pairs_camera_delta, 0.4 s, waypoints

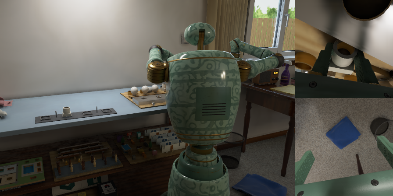R 611 -169 1827, -1 96 28, -30 -27 92, 110. L 231 -50 1912, -33 76 56, -71 19 -67, 37. Base. Camera 522, 1 -96 -28

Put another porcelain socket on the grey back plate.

R: position x=+0 y=+0 z=+0 | L: position x=+0 y=-12 z=-4 rotation rx=+0.0 ry=+0.0 rz=+0.0 grip=-10 | base forward=+0 left=+0 turn_left=+0.0
